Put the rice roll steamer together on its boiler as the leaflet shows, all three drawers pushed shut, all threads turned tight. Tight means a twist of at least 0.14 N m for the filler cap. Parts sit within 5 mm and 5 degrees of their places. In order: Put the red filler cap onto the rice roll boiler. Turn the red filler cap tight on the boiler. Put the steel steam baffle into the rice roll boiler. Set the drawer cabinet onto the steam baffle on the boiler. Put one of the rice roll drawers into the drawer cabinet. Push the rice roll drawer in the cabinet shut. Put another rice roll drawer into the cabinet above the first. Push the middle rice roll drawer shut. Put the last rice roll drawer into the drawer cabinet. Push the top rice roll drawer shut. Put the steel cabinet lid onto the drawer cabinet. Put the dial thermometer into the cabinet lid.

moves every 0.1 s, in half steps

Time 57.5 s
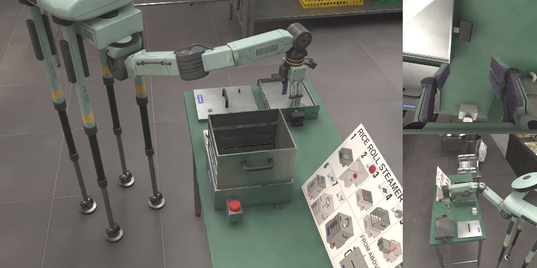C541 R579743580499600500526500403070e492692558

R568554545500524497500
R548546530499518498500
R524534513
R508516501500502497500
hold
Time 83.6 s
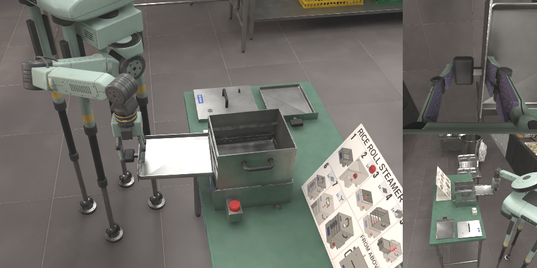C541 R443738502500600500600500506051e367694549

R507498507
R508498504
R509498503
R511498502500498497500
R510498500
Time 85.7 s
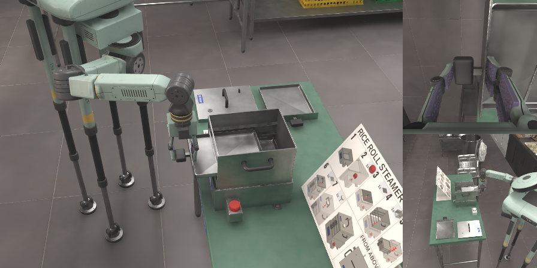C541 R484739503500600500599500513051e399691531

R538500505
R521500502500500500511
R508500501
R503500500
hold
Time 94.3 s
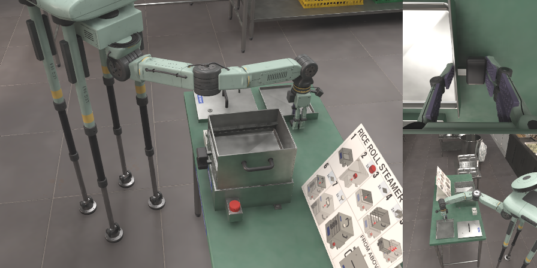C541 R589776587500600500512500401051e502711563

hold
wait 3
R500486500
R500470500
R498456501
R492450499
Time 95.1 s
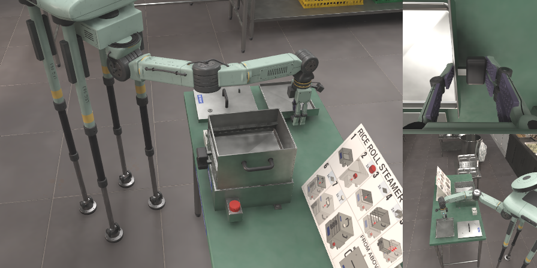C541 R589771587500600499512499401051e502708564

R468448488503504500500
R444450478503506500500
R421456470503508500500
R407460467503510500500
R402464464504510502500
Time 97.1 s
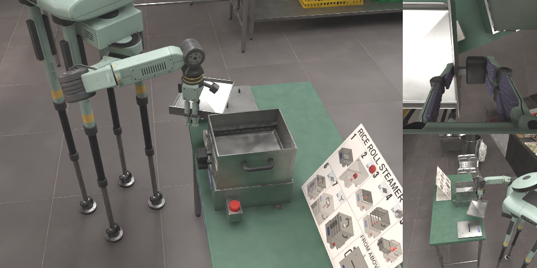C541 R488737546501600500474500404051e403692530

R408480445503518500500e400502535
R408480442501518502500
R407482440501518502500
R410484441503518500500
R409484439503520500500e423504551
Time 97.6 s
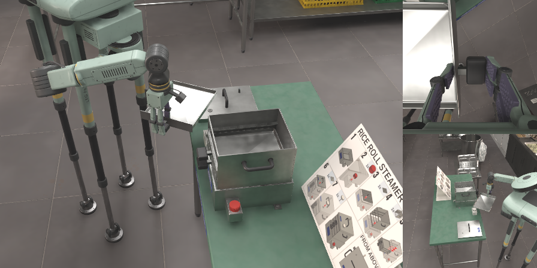C541 R463733531500600500458500409051e378695540

R411486438501520502500e433494554
R410486434500524500500e440478561
R415486430502530499500e451478556
R420486424500540500500
R430488420500548500500
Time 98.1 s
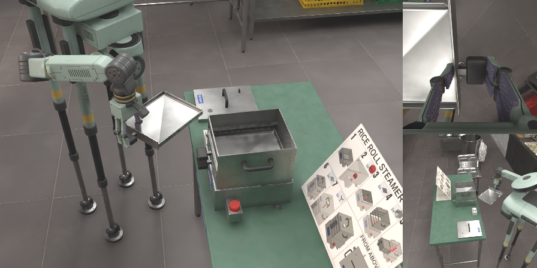C541 R439729512500600500433500426051e364691554

R450490418500560500500
R470494421500568500500
R492496432500568500500e524496476
R508496445500560500500
R520500466500538500500
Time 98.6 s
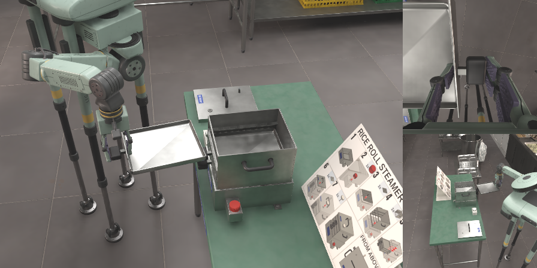C541 R435728494499600501403499476051e368688552

R527498486499518498500
R528498498
R524498503
R516498501
R506498501500500497500
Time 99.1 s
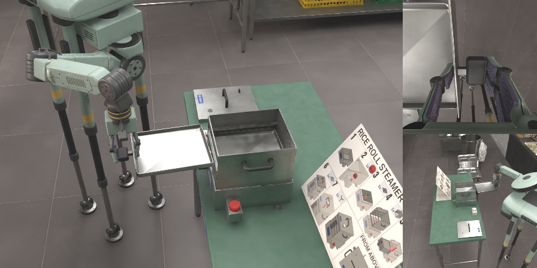C541 R440728493499600500402499480051e372687549

hold
hold
R500498500500500497500
R503498500
R506498501499500496500
R508498501
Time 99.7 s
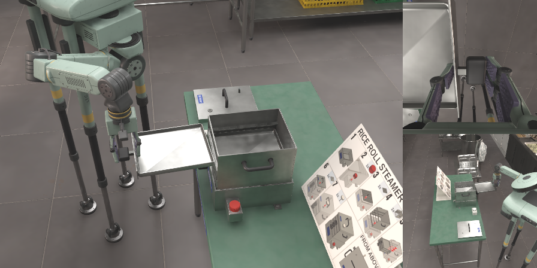C541 R441728493500600500402500480051e372687549

R507498503502500496500
R507498503
R506498501
R507498500
R507498500
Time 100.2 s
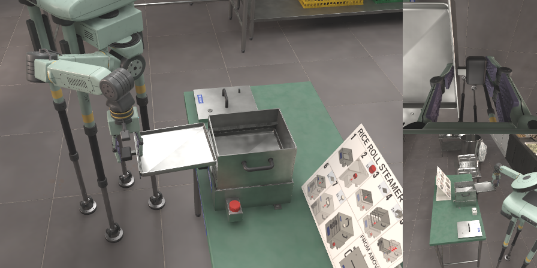C541 R443728494501600501402501480051e373687548

R509498499
R509498499
R508498497
R508498497
R510498498
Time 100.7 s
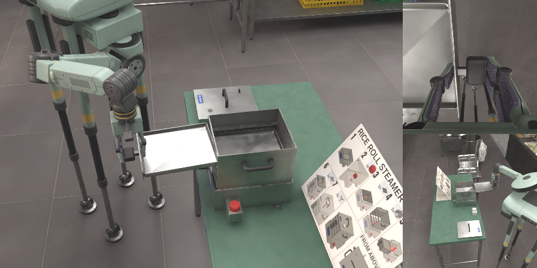C541 R445728493501600501402501480051e374687547

R510498500
R510498500
R510498500
hold
hold
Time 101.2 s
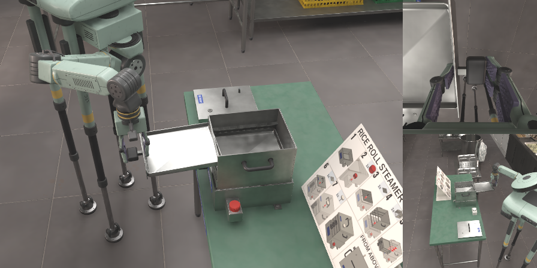C541 R447728493501600501402501479051e376686546

hold
R508498509499506498500e500512493
R520500518499508498500e502522486
R529500524502510499500e508514487
R538502527502510499500e516500489
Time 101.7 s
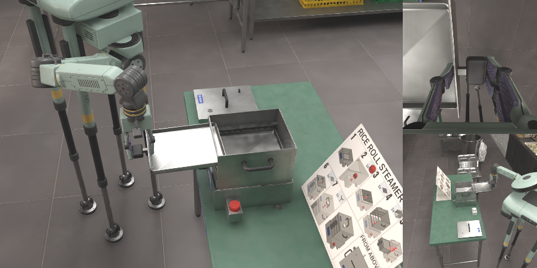C541 R452728497500600500401501485051e377689544

R558500523e532492483
R573500517500502497500
R582502513
R584502512
R587500513
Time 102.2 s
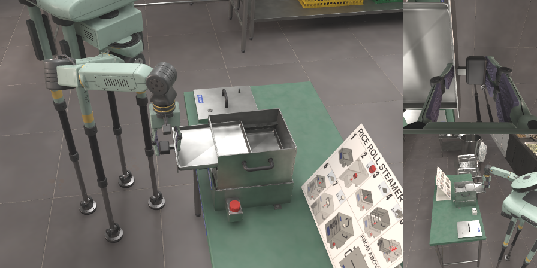C541 R473729501500600500401500487051e390686537

R584500512
R574500512
R560500509
R541500506
R522500504500500500510
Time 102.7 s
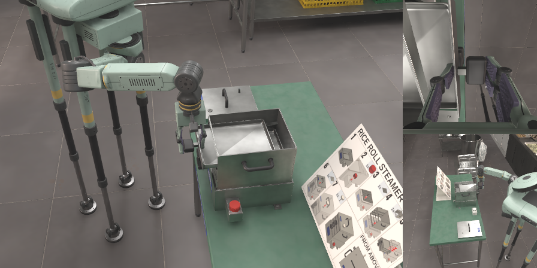C541 R489730504500600500401500487051e405685532

R508500501
hold
hold
R499498498
R499484498
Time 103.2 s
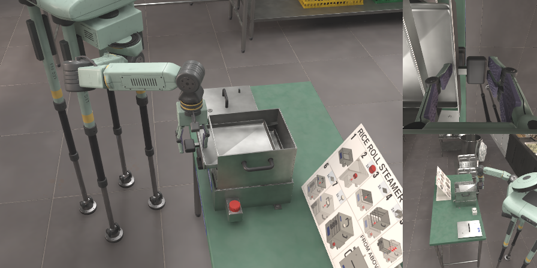C541 R490729503500600500401500487061e406685532

R500470500
R496460501
R489458498
R468474496
R444492493
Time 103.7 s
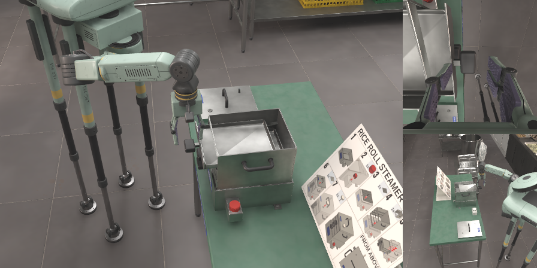C541 R485720503500600500401500487061e404681534

R424502489
R413506487
R429514489500500500500
R454524493
R484536499
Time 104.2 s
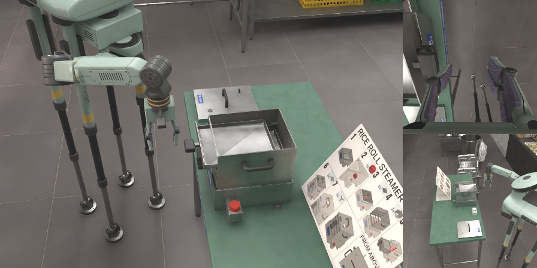C541 R467725501501600500401501487061e388684539

R508542501
R529528504
R545512505
R549502507
R547502508
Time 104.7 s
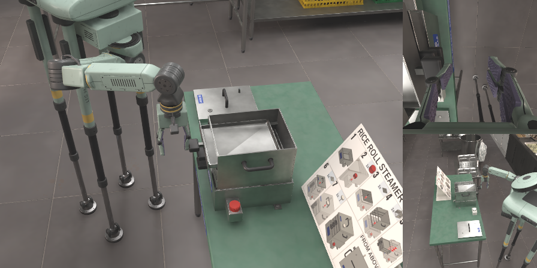C541 R477730502500600500401500487061e394686536

R536500506
R525500504
R514500502
R510500500
hold
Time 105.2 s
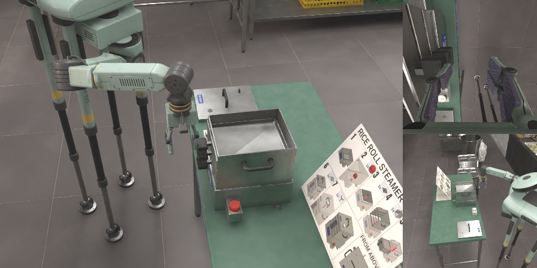C541 R482730503500600500401500487061e399685534

hold
hold
R489494498
R477490502
R471494518
R474502540500502500474e465504512
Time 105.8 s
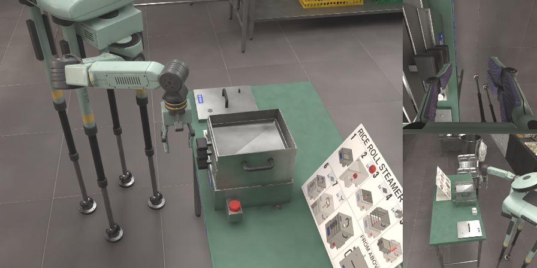C541 R478729504500600500401500487061e395685536

R483510570
R492518593
R507520605501502502500e485508503
R523520606e505520487
R536520601e525508483
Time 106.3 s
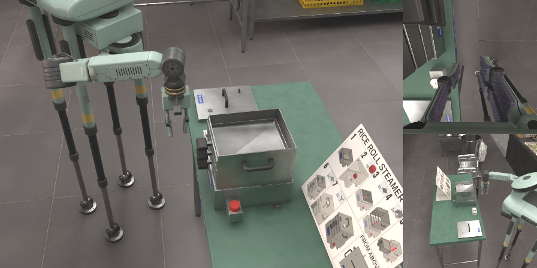C541 R478733528500600499401500488035e389687537

R545522603e539496483
R547520599e554512472
R549520598502500499500e564510473
R549520602e575512472
R547518599e582514475
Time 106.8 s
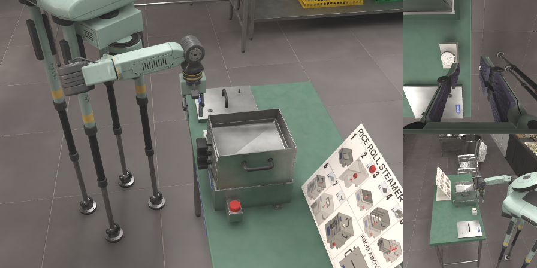C541 R491739556500600499401500489035e405688531

R547520599e588504483
R545522600e601512484
R545520600e606506492
R546522602e615508500
R547520599e618514508
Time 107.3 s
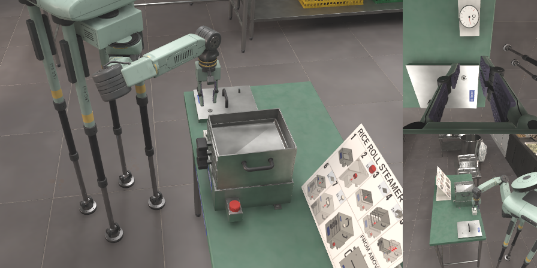C541 R504744584500600499401500489035e434689528

R547520599e617504521
R546520597e615508529
R546520597e617520535
R546522595e609512544
R543522587e591498551
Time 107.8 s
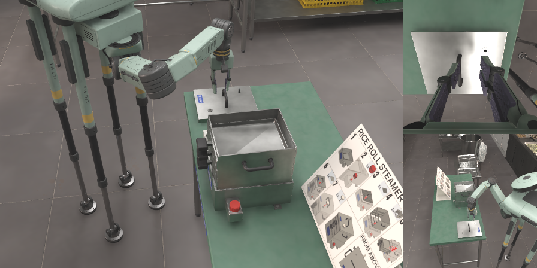C541 R517750611500600500401500489035e466692536

R529520560e561500538
R518518536
R507510514
R502502503
hold
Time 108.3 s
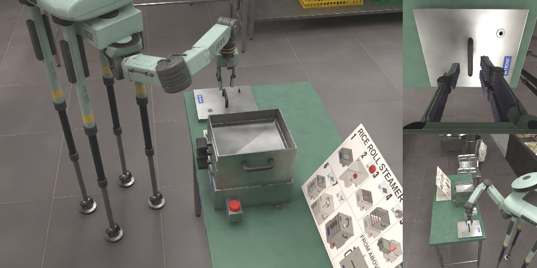C541 R521754620500600500401500489035e476692542

hold
R500512500
R498526501
R498540501
R500546500
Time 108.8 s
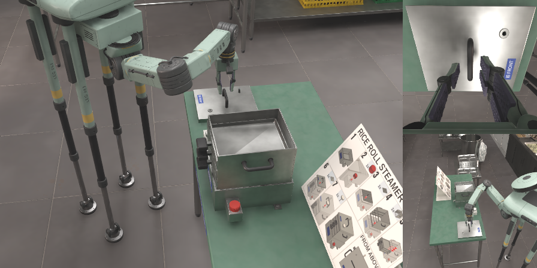C541 R521760621500600500401500489035e476694542

R500546500
R500538500
R500526500
R500514500
R500506500
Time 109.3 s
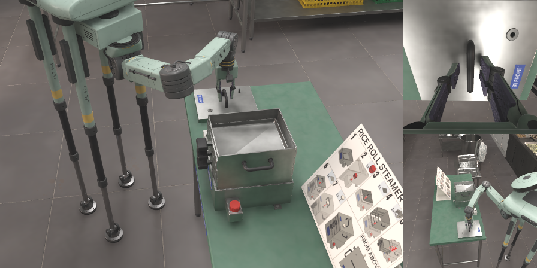C541 R521768621500600500401500489035e478697542

hold
hold
R500500500500500500464
hold
hold
hold
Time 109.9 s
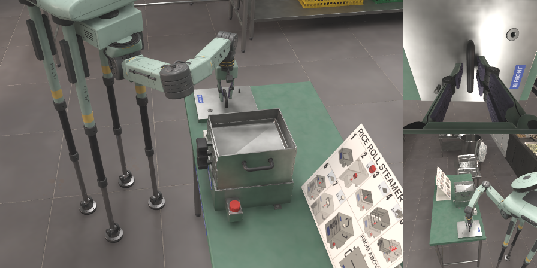C541 R521768621500600500401500488020e478697542

hold
hold
hold
hold
hold
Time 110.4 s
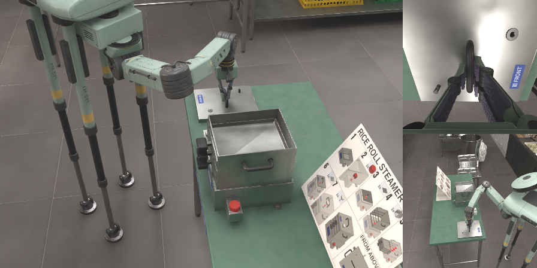C541 R521768621500600500401500489011e478697542

hold
R500484500
R500466497
R501442487
R504418475e472474491
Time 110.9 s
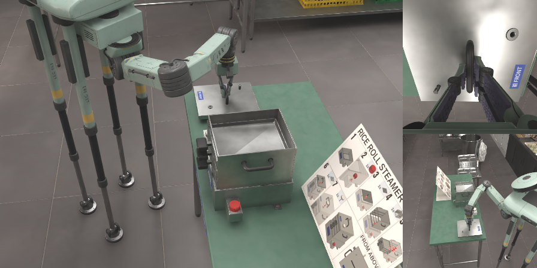C541 R521761619500600500401500488011e476694541

R508410455e461478483
R508410438
R509414428
R511414424
R511416424
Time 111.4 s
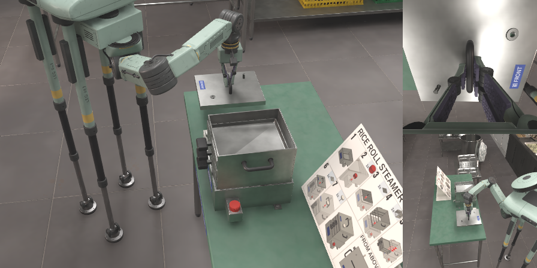C541 R523740605500600501401500488011e463688536

R512416423
R511420424e471488493
R511422422498498501500
R514426415
R513430410
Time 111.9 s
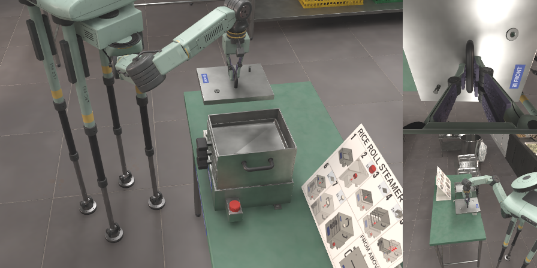C541 R526716581499600500401499487011e455684535

R513436406
R515444402
R514454398499500498500
R513462393
R513474393
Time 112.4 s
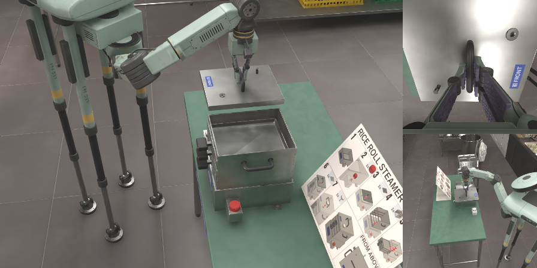C541 R530702554500600501401500486011e452682535

R516482389e497486507
R514492388e499486508
R513498386e507494507
R514506390e517502507
R513512393
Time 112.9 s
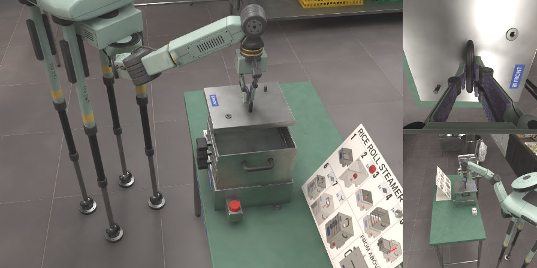C541 R533700523500600501401500487011e454681536

R511518414
R507520439
R504520471
R503518491
hold
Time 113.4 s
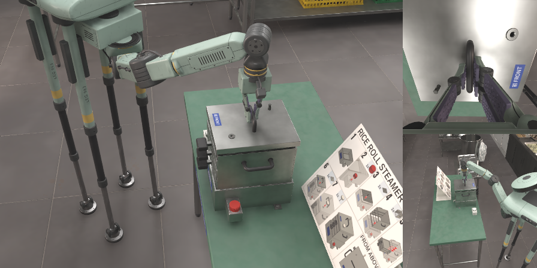C541 R534706509500600500401500487011e457683536

hold
hold
R498498501
R498502501
R500504500
R501504502
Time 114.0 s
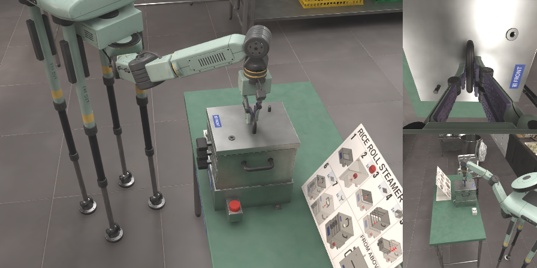C541 R534707509500600500401500487011e457684536

R500504503
R498504501
R498506501
R500508500
R500508500
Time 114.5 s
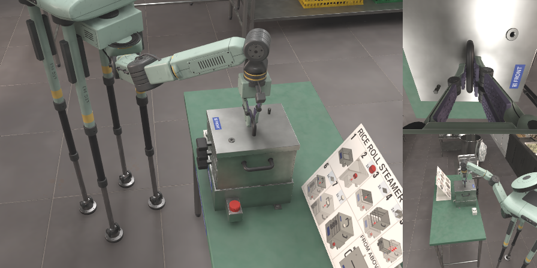C541 R534710509500600500401500487011e456685535

R498508501
R500508503
hold
R500498500
hold
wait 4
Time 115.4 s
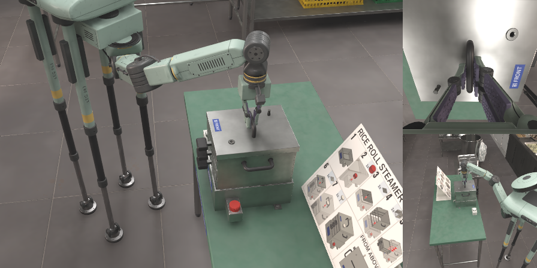C541 R534711510500600500401500487011e455686534

R500498500500500500515
R500500500
hold
hold
hold
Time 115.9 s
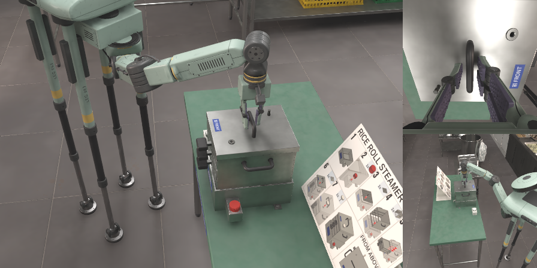C541 R534711510500600500401500487026e455686534

hold
R500486500
R500472500
R500458503
R499454508
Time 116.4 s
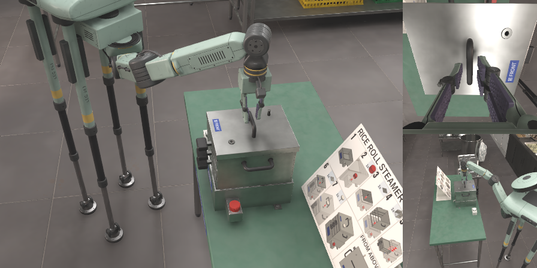C541 R534704510500600500401500487026e457683536

R494464526500504500500
R488480550500506500536
R480496573500510500500
R470508589500516500500
R461522591501518502500
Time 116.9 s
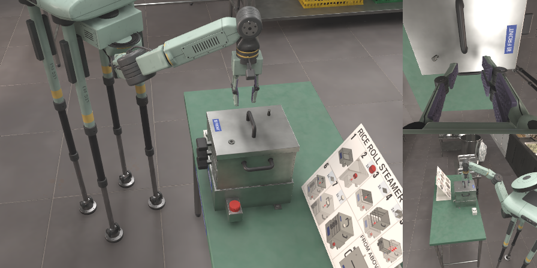C541 R529702528501600499400501497046e449680535

R457534589503518500500
R455546582503520500500
R454554578503522500500
R457558574503520500500
R457566571503522500500
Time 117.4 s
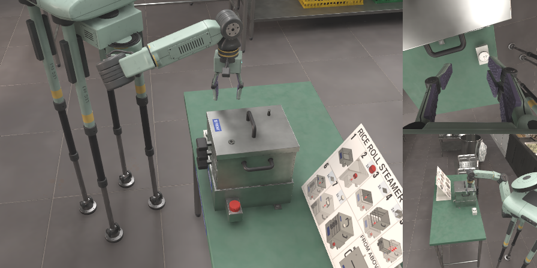C541 R517716550501600499401501516062e434681531

R459574560503524500500
R461582552503524500500
R466590536503520500500
R469594519501518502500
R475596505501514502500e477536484
